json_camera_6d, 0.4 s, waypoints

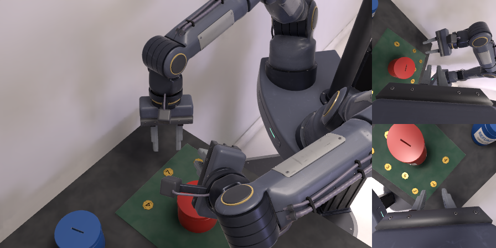R -43 46 909, -1 79 62, -100 5 -9, 40. L 30 64 717, -21 -25 94, 29 -94 -19, 13. Camera 819, 0 -66 -75
{"right": {"position": [-0.043, 0.046, 0.909], "rotation": [0.098, 0.615, -0.782, -0.995, 0.050, -0.085], "gripper": 0.040}, "left": {"position": [0.030, 0.064, 0.717], "rotation": [-0.935, -0.230, -0.270, 0.285, -0.940, -0.187], "gripper": 0.013}}

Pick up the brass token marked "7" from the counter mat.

{"right": {"position": [-0.043, 0.090, 0.952], "rotation": [0.104, 0.747, -0.656, -0.995, 0.079, -0.069], "gripper": 0.040}, "left": {"position": [0.030, 0.063, 0.718], "rotation": [-0.935, -0.231, -0.269, 0.286, -0.940, -0.186], "gripper": 0.013}}
